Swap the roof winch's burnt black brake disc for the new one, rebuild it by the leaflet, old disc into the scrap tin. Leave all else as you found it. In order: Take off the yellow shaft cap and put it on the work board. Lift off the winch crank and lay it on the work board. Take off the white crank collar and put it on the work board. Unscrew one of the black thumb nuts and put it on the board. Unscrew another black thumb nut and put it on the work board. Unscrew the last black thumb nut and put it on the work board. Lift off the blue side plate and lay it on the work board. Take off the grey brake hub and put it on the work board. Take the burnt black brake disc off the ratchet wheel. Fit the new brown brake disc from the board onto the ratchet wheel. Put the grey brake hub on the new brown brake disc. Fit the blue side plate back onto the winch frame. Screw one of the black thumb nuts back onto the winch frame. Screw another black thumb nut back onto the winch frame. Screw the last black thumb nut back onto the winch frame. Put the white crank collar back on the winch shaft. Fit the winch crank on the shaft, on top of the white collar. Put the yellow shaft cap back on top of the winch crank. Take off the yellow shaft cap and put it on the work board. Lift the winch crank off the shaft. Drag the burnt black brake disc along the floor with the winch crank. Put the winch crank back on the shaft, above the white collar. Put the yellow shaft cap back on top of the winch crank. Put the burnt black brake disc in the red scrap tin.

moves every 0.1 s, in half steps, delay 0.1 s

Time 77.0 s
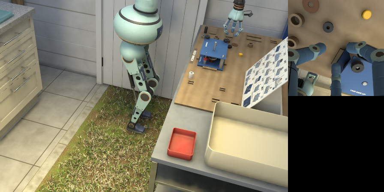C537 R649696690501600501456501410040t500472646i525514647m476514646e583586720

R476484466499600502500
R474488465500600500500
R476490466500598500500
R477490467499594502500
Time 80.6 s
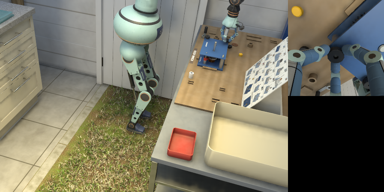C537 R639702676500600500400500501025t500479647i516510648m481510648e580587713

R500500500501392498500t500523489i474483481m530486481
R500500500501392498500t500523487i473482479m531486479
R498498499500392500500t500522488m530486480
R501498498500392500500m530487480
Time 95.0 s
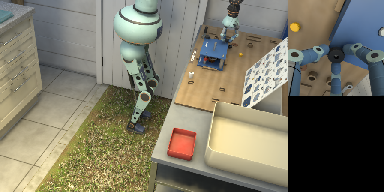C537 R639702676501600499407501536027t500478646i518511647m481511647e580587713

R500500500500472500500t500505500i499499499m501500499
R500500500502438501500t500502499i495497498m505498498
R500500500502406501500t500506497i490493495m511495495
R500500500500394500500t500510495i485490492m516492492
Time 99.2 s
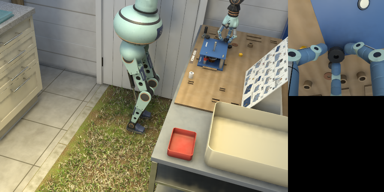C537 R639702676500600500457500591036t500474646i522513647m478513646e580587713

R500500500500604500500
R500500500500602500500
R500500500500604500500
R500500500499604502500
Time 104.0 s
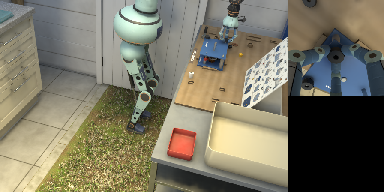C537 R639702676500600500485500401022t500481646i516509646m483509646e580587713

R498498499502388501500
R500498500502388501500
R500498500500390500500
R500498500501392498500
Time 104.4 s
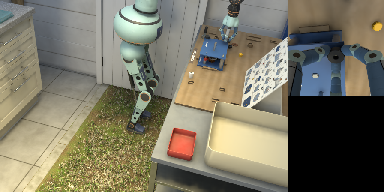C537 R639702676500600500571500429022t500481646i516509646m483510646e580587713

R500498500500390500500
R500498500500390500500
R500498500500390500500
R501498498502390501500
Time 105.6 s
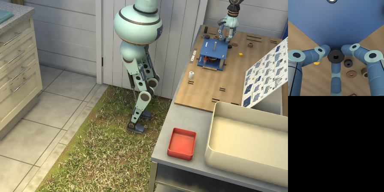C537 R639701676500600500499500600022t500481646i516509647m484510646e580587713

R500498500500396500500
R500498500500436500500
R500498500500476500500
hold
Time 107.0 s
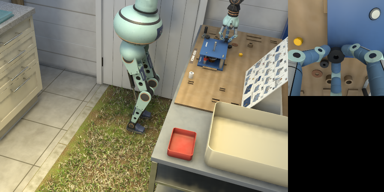C537 R639701675500600500428500569023t500480646i516509647m483510647e580587713

R500498500500518500500t500497500i503501500m497501500
R500498500500552500500t500495499i504502499m496502499
R500500500500586500500t500494500i505504499m495503499
R500500500500602500500t500496500m496502500
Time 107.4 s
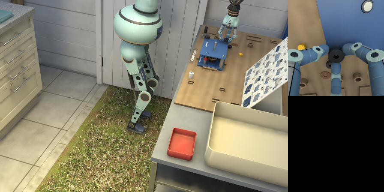C537 R639701675500600500450500587030t500476646i520511647m480511646e580587713

R499500502500604500500
R499500502499604502500
R500500500499606502500
R502500501500606500500
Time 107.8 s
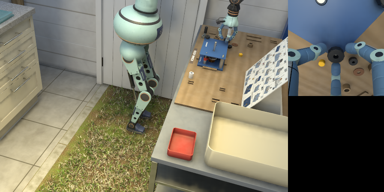C537 R639701676500600500526500597037t500474646i523514646m477513647e580587713

R500500500500606500500
R500500500500606500500
R500500500500606500500
R500500500500606500500
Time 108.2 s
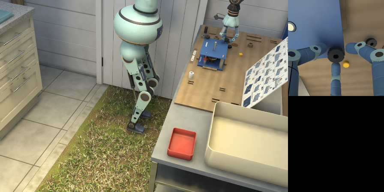C537 R639701676500600500587500549037t500474646i523514646m477513647e580587713

R500500500500604500500
R500500500499606502500
R500500500499606502500
R500500500500604500500
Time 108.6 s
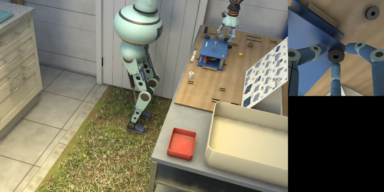C537 R639701676500600500596500472037t500474646i523514646m477513647e580587713

R500500500498606499500
R500500500498604499500
R500500500500606500500
R500500500500606500500
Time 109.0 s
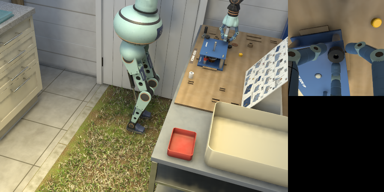C537 R639701676500600500547499412037t500474646i523514646m477513647e580587713

R501500498500604500500
R500500500500606500500
R500500500500604500500
R500500500498606499500
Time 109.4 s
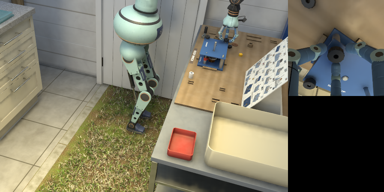C537 R639701676500600500471500404037t500474646i523514646m477513647e580587713

R500500500498606499500
R500500500500606500500
R500500500500600500500
R500500500499560502500
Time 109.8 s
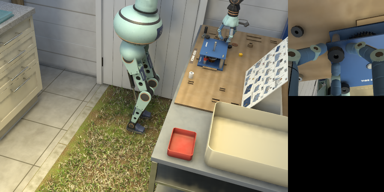C537 R639701676501600500411500454037t500474646i523514646m477513647e580587713

R500500500500522500500
R500500500500504500500
hold
hold
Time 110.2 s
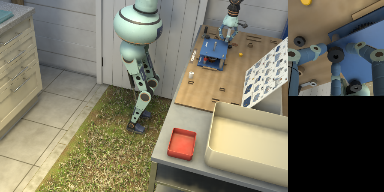C537 R639701676500600500404500471037t500474646i523514646m477513647e580587713

hold
hold
hold
R500502500
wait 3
Rt500504500i496498500m504498500
R500500500500498500500
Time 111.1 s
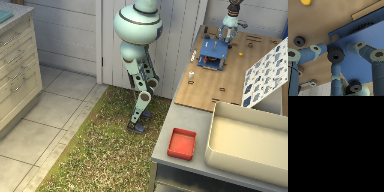C537 R639701676500600500405500470037t500474646i523514646m477513647e580587713

R500500500500496500500t500504500m505498500
R500500500500494500500t500504500i496498500m505498500
R500500500500486500500t500504500i496498500m504497500
R500500500500472500500t500504500i496498500m500500499
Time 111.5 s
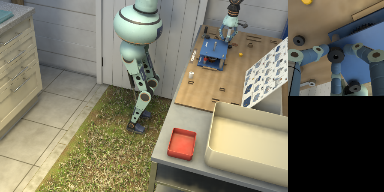C537 R639701676500600500405500468029t500478646i520512646m481511647e580587713

R500500500500442500500t500499500i496497500m500500499
R500500500500412500500t500503499i497497499m506497498
R500500500502400501500t500508496i492493495m513493495
R502498501502396501500t500514494i486489491m518490491
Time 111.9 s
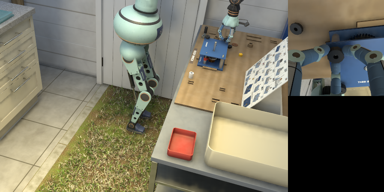C537 R639701676500600499421500439026t500479647i516511647m481510647e580587713

R502498501501396498500t500516492i483488489m519489489
R500498500501396498500t500515493
R500498500500396500500i484487490
R500496500500396500500m518489490
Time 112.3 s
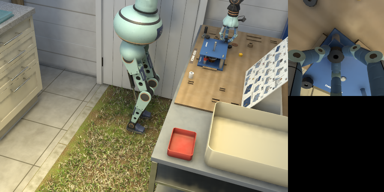C537 R639701675500600500496500400021t500481646i515511646m484509646e580587713

R500496500500396500500i485487490
R500496500500396500500
R499496502502396501500
R499496502502396501500
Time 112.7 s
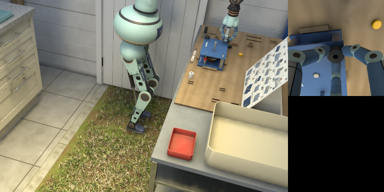C537 R639701675500600499567499426021t500481646i516510646m484509646e580587713

R500496500500396500500
R500496500500396500500
R500500500500396500500m516488490
R500500500502396501500
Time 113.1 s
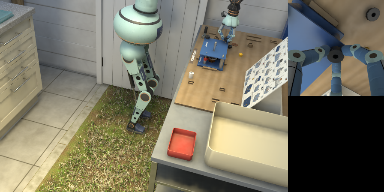C537 R639700676500600499600500496021t500481646i516509646m485510646e580586713

R500500500502394501500
R500500500500394500500
R499498502500396500500
R499498502500396500500
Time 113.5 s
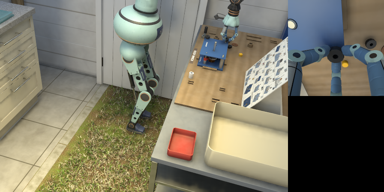C537 R639701676500600500574500568021t500481646i516510646m485509646e580586713

R500498500500396500500i485487490m516487490
R500498500500398500500
R500498500500396500500
R498500499502396501500
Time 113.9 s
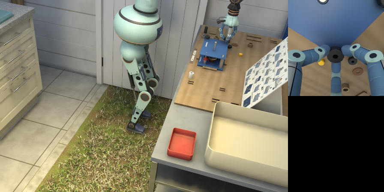C537 R639700676500600499505501600021t500480646i516509646m485509646e580586713

R498500499502396501500
R501500498500402500500
R501498498500438500500
hold
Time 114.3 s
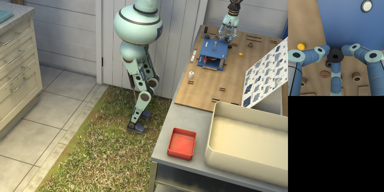C537 R639700676500600500441500581021t500480646i516509646m484509646e580586713

hold
Rm515487490
R500496500
R500478500501506498500
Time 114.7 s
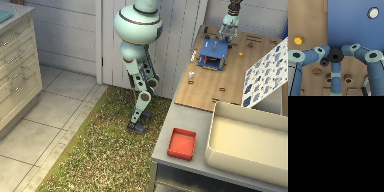C537 R639700676500600500427500569021t500480646i516509646m484509646e580586713

R500462503501516498500
R498468519500546500500t500511495i491491494m509491494
R496484535499576502500i491491495
R496494545499594502500t500513494i490491494m510490494
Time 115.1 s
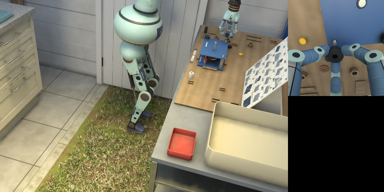C537 R639694677500600500440500580022t500480646i516509646m484508646e577583715

R495500549500600500500t501515493i489490493m512489493
R493500548500602500500t501517492i487488491m514488491
R493502548500604500500i486488491m515487491
R496514545500602500500
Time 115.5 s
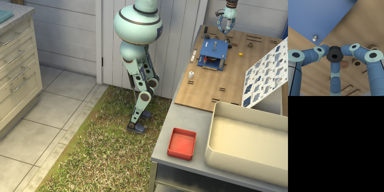C537 R638694687500600500509500600022t500479647i516508645m484508646e576579721

R495526542502604501500
R495532536502602501500
R494534534500602500500
R496536528500604500500
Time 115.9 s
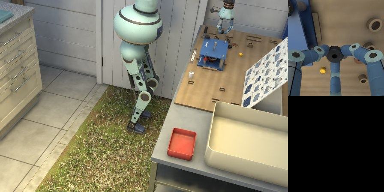C537 R637698697500600500576500566021t500479647i516508645m484507646e576579724

R498542522500604500500
R499548514500600500500
R499556507500594500500
R500564503500564500500
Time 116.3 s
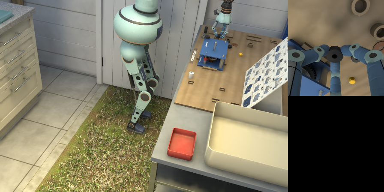C537 R636709702500600500599500486021t500479647i516508645m484507646e580582724

R499566502500532500500
R500554500500512500500
R500532500t501517492i487488492m513488491
R500514500t501513495i493491496m507491496
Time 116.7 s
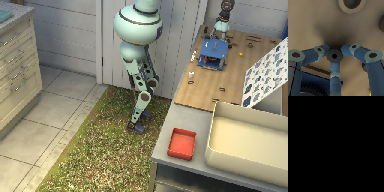C537 R636721702500600500593501463021t500479647i516508645m484507646e587589722

Rt501513495
R500500500m507491495
Rt501515493
R500502500t501512495i494494496m506493496
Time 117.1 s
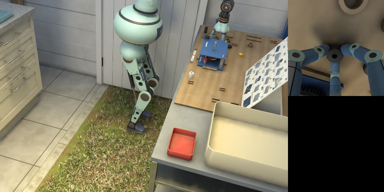C537 R636722702500600500593500464022t500479647i517508646m484507646e588590721

Rt500504499i498498499m502498499
Rt500499500i501500500m499500500
Rt500496500i503501500m497501500
Rt500495500i504502500m495502500
Rt500493499i507504500m492505500
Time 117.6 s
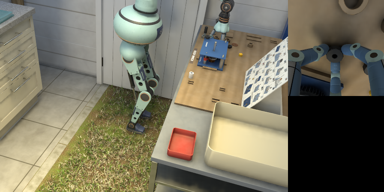C537 R636722702500600500593500464025t500478647i517509646m483508646e588590721

Rt500496499m494505500
Rt500498500
Ri501502500
Rt500501500
